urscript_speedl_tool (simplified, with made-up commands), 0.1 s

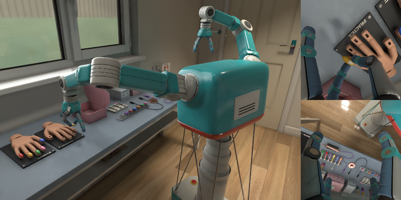R 329 188 1310, 0 100 0, -82 0 -57, 126, tips 0 -73 123, 72 0 123, 0 72 123, -72 0 123. L -369 473 869, -11 99 8, -59 0 -81, 8, tips 0 11 123, 84 0 117, 0 -11 123, -88 0 115. Base. Camera 560, 0 37 93, 100 0 0

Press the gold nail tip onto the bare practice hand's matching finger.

right: speedl(in_tool([0.000, 0.000, 0.000, 0.00, 0.00, 0.00]), a=5)
right: rq_move(0)
right: set_thumb([0.000, 0.000, 0.000])
right: set_index([0.000, 0.000, 0.000])
right: set_middle([0.000, 0.000, 0.000])
right: set_ring([0.000, 0.000, 0.000])
left: speedl(in_tool([0.001, 0.018, 0.016, 0.00, 0.00, 0.00]), a=5)
left: rq_move(255)
left: set_thumb([0.000, 0.000, 0.000])
left: set_index([0.000, 0.000, 0.000])
left: set_middle([0.000, 0.000, 0.000])
left: set_ring([0.000, 0.000, 0.000])
set_base([0.000, 0.000, 0.00])
